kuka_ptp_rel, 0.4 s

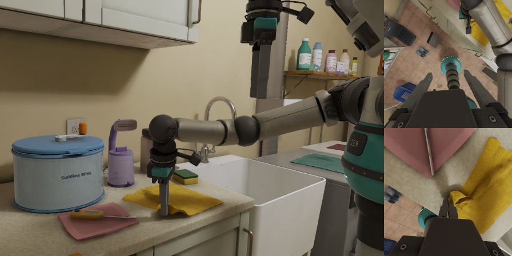R joints 66 14 -63 63 52 -105 48, 502 -110 28, -2 -20 -98, -14 -97 20, 2. L joints 129 25 -88 101 -52 101 -100, 301 26 349, 0 0 -100, 0 -100 0, 80. Torso joints 296. Camera 402 639 352, 5 -99 -13, -100 -5 4

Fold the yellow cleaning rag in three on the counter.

R: PTP_REL {A1 0.94, A2 -3.03, A3 -4.31, A4 -2.92, A5 -2.32, A6 1.23, A7 -8.57}
R: GRIP(18.0)
L: PTP_REL {A1 0.01, A2 -0.07, A3 0.00, A4 -0.03, A5 0.01, A6 -0.01, A7 0.04}
